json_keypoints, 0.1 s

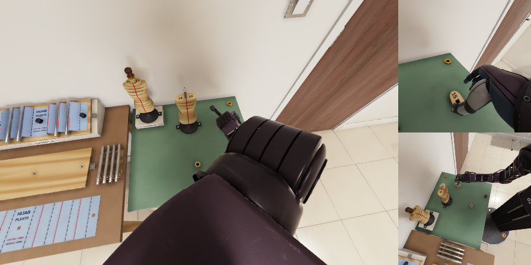R 281 -471 66, 36 -5 -93, -23 -97 -4, 36, tips 12 6 105, 13 72 105, 5 37 62, -8 33 55, -18 33 50. Base. Head -49 61. Camera 92 -53 730, 32 -37 -87, -76 -65 0
{"arm": {"points": [238.2, -466.0, 178.4, 287.4, -444.2, 67.6, 274.5, -498.7, 65.3], "thumb": [12.4, 6.0, 104.6], "index": [12.7, 72.5, 105.4], "middle": [5.5, 36.9, 61.9], "ring": [-8.4, 33.4, 55.4], "little": [-18.1, 32.6, 49.7]}, "base": [0.0, 0.0, 0.000], "head": [-0.858, 1.058]}

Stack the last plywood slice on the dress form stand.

{"arm": {"points": [233.5, -447.0, 152.5, 289.9, -444.9, 43.0, 263.2, -493.8, 42.6], "thumb": [12.5, 6.1, 104.7], "index": [12.7, 72.8, 105.3], "middle": [5.5, 36.2, 61.2], "ring": [-8.4, 33.5, 54.9], "little": [-17.4, 32.6, 49.0]}, "base": [-0.2, -0.1, 0.000], "head": [-0.857, 1.058]}
